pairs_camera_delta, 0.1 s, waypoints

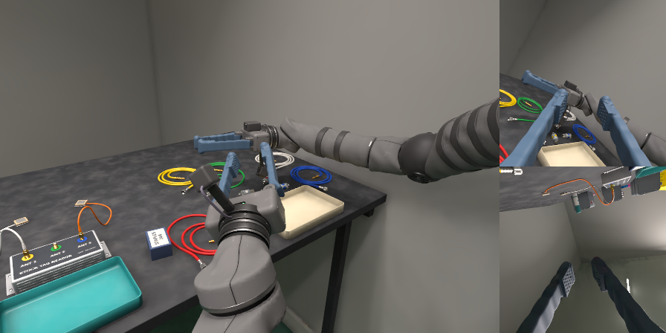R -117 -54 741, -93 13 -36, 38 29 -88, 26. L 0 -13 520, 4 -58 81, 93 -27 -24, 44. Camera 396, 1 -92 -39

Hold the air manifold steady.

R: position x=+10 y=+13 z=+17 rotation rx=+6.7 ry=+0.9 rz=-10.1 | L: position x=+3 y=+19 z=+9 rotation rx=-10.7 ry=+0.3 rz=-0.3
